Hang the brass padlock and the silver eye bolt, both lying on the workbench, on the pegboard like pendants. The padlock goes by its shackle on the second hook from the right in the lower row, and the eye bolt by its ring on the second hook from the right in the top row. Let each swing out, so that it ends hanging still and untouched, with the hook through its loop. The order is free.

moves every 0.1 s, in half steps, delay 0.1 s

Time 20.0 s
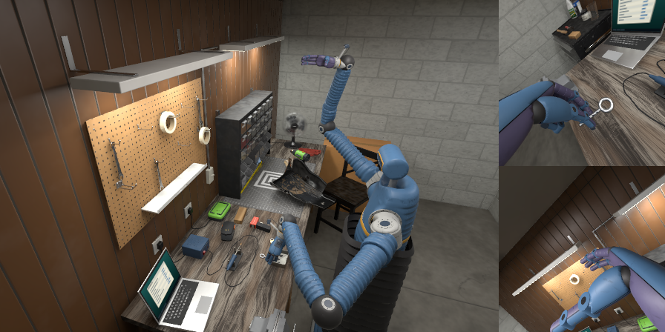C528 R594556658436505423423489563116t515473639i523611642m506611642r489612637e644672725 L532784533485597520545489589004t515469644i524449642m507450642r490464558e574742426

L461412552504506513500e460452546
L461412552502506514500e461458543
L461412552502506514500e463448544
L459412553504506513500e472426538
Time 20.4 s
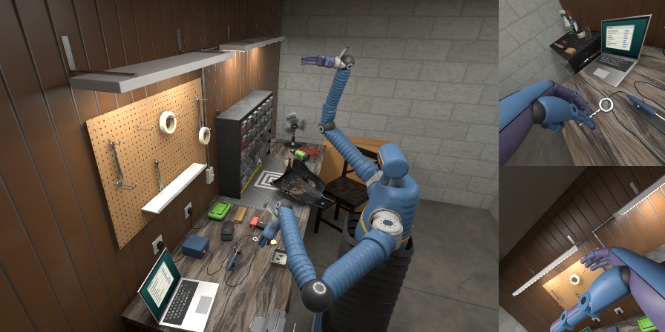C528 R594556658436505423423489563116t515473639i523611642m506611642r489612637e644672725 L522766544477595522550492586004t515469644i524449642m507450642r490464558e566732435

L459406553504506513500e478402537
L462414549502506513500e481410540
L460412550502506514500e483422544
L459410553504506513500e485430543
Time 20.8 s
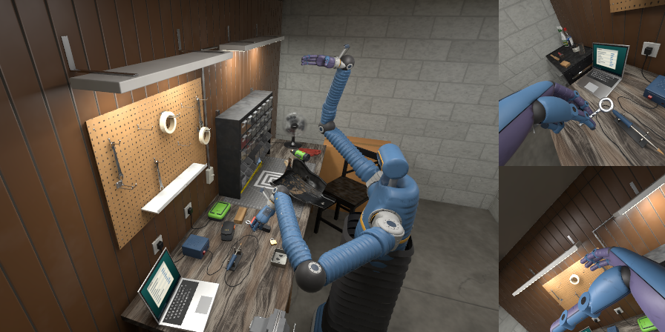C528 R594556658436505423423489563116t515473639i523611642m506611642r489612637e644672725 L512748555470592525554495584004t515469644i524449642m507450642r490464558e562713444

L459410553504506513500e484442545
L460412550502506514500
L459412548502506514500
L460412550504506513500
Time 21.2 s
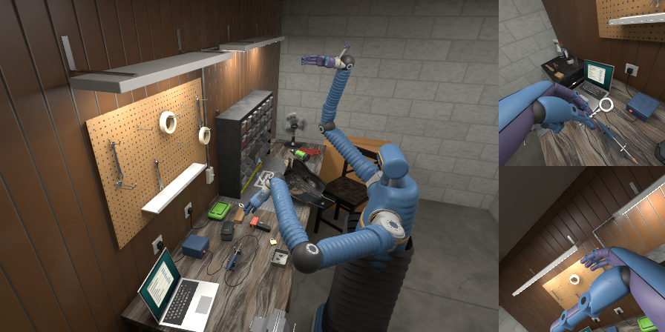C528 R594556658436505423423489563116t515473639i523611642m506611642r489612637e644672725 L502729567463588529558498581004t515469644i524449642m507450642r490464558e559702453

L460412550504506513500e486464549
L460412550502506514500e488462548
L460410550503506516500e488464550
L460410550503506516500e487468553
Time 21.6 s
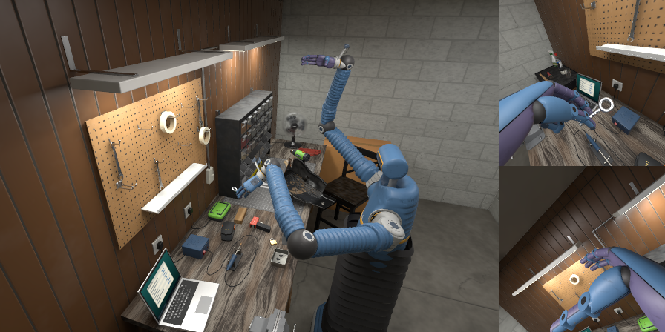C528 R594556658436505423423489563116t515473639i523611642m506611642r489612637e644671725 L492711578456584532562502578004t515469644i524449642m507450642r490464558e556694463

L458414551504506513500e489470552
L457414549504506513500e490472553
L459412548503506516500e493470554
L459412548503506516500e494470556
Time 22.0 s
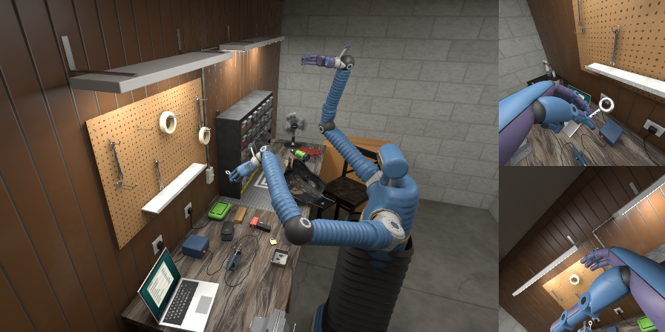C528 R594556658436505423423489563116t515473639i523611642m506611642r489612637e644672725 L482693589450579536565507576004t515469644i524449642m507450642r490464558e555687475

L460410550505506515500e494470558
L459412548504506513500e495472560
L459414548504506513500e496474562
L459412548503506516500t502487499i499507498e495478564
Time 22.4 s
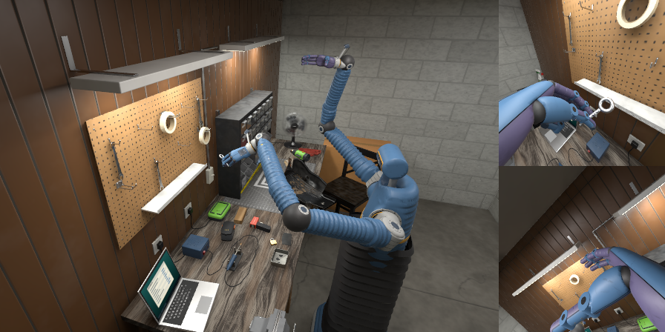C528 R594556659436505423423489563116t515473639i523611642m506611642r489612637e644672725 L473675600445573540568511573004t515469644i524449642m507450642r490464558e554680487

L459412548503506516500e493486570
L458414547505506515500e494486571
L456414548504506513500e500482573
L458412547503506516500t501488499i498511496m499508497e503476576
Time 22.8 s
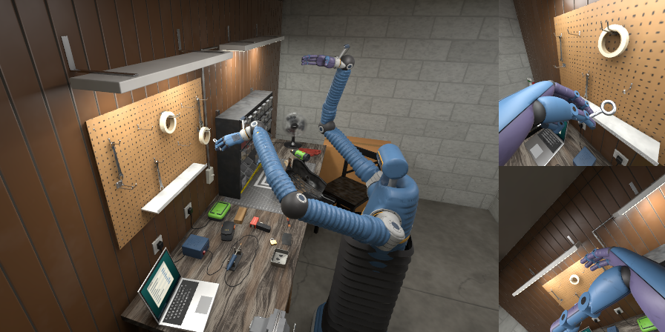C528 R594556659436505423423489563116t515473639i523611642m506611642r489612637e644671725 L463656611440567544569517570000t515465644i525449643m506454640r490464558e554675501

L459414548505506515500t500489499i498508497m499506498e508476578
L458414547505506515500i498507498m499507498r500500499e511476583
L459416544504506513500i498507498m500506498e512478585
L474446525503502510500
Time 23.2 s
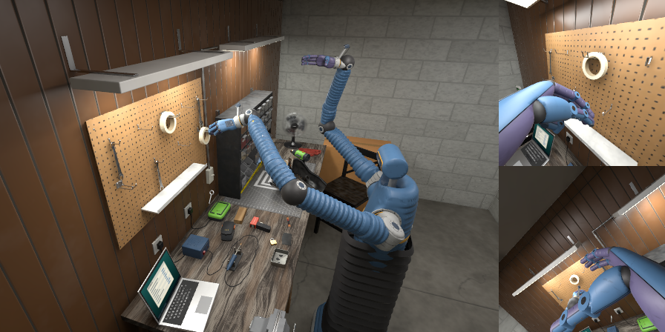C528 R594556659436505423423489563116t515473639i523611642m506611642r489612637e644671725 L453638622436560548571522567000t515463644i524454642m506456641r490464558e557668518

Lt501488498i498507497
L499498494502500504500
Lt501488499
Lt500497500i499502499m500501500r500499499
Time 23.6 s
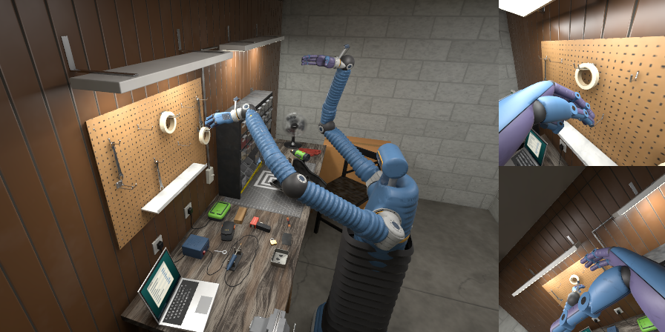C528 R594556659436505423423489563116t515473639i523611642m506611642r489612637e644671725 L450634625435558549571524567000t515463643i524455642m506456641r490464557e557668519

Lr500501502
L504496498t500497499i500501499m499500500r501502504
Li500502499r501502505
Lr500501503
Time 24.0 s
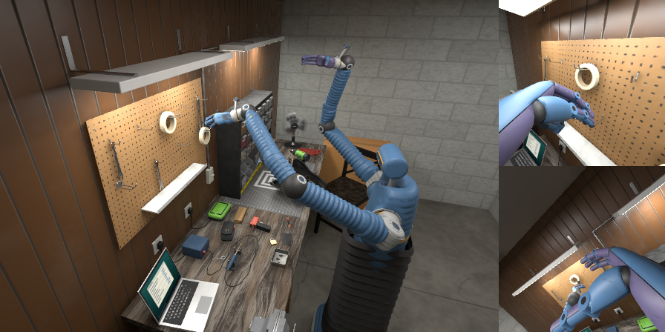C528 R594556659436505423423489563116t515473639i523611642m506611642r489612637e644671725 L450634625434557549571524567000t515464643i524454642m506456642r491466560e557668519

Lr500501502
L504508489t500503500i500498500m500496500r500501502
L505524487499498498500t499516501i502486501m501484501r500501505
L507546481497496495500t499528500i500473500m501474501r500501507
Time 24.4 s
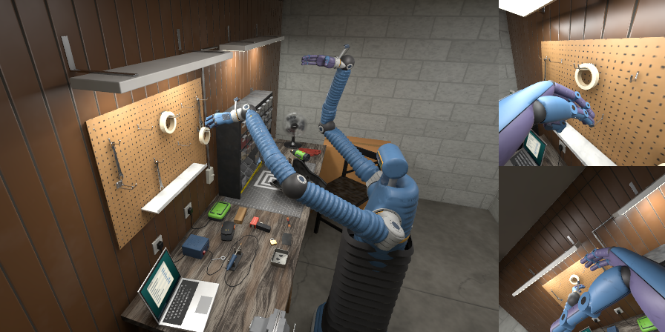C528 R594556659436505423423489563116t515473639i523611642m506611642r489612637e644671725 L451635624434557549570524567000t515465643i525452642m505452642r491467564e556669518

L509566478497494493500t500527500i499478500m501478500r500501506
L513584472496492491500i498484499m500484499r500501503e484532468
L516594468493490490500e485532465
R504496494 L515600466493490490500m500496500e484538466
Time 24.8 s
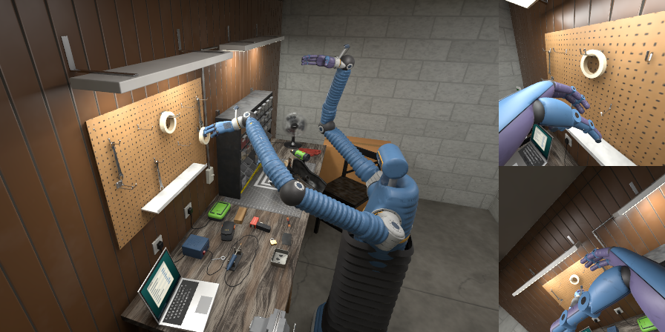C528 R594556659436505423423489563116t515473639i523611642m506611642r489612637e644671725 L453651619435562544568522570054t515494644i524425642m506425642r491468570e553675510

L515602466495492489500e483540468
L515602466495492489500e484542470
L513602467494490487500e484542476
L513600467492490488500e486538480
